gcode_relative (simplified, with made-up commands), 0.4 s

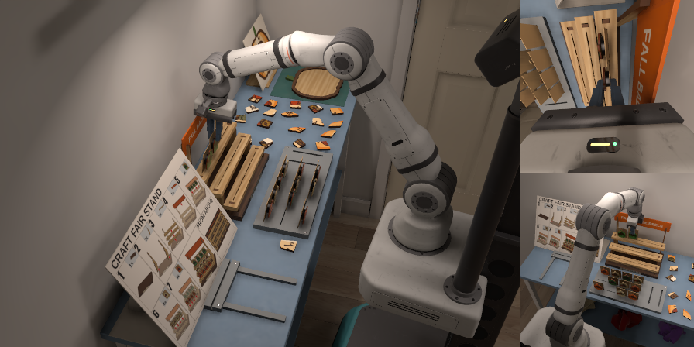R 671 -17 983, 8 0 -100, 99 13 8, 12. Camera 1 1181 2010, 31 -69 -65, -92 -40 -1

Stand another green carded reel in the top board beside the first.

G91 G1 X-0.2 Y-0.4 Z-3.5 A0.0 B0.0 C0.0 S0.0
